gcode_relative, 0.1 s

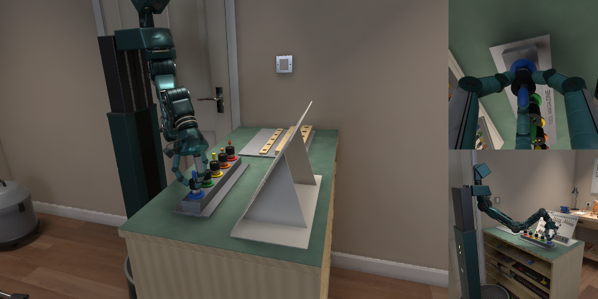R 460 -437 950, 1 0 -100, -79 62 0, 28, tips 0 -22 152, 19 11 152, -20 12 152. Base. Camera 905 -1141 1332, -41 85 -33, 91 42 -7

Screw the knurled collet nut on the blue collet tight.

G91 G1 X0.0 Y0.0 Z0.0 A0.0 B0.0 C0.0 S14.9
M100 (thumb) 0.0 -10.6 5.0
M100 (index) 14.1 8.6 8.1
M100 (middle) -13.6 7.6 7.1
